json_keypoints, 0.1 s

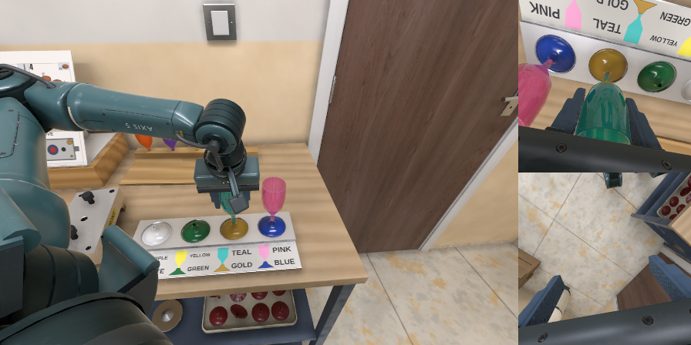R 378 -247 333, 0 0 -100, 0 100 0, 110. L 351 293 103, 19 16 -97, -63 78 1, 49. Base. Head 35 38. Camera 101 49 451, 65 45 -61, 57 -82 0
{"right": {"points": [377.8, -247.2, 452.7, 377.8, -312.1, 332.7, 377.8, -182.1, 332.7]}, "left": {"points": [327.8, 272.9, 219.3, 329.3, 319.6, 103.4, 372.8, 265.6, 103.0]}, "base": [0.0, 0.0, 0.000], "head": [0.603, 0.662]}

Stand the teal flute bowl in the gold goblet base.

{"right": {"points": [377.7, -247.2, 452.8, 377.7, -312.2, 332.8, 377.7, -182.2, 332.9]}, "left": {"points": [327.6, 272.6, 216.7, 330.1, 318.3, 100.8, 372.0, 266.3, 100.5]}}
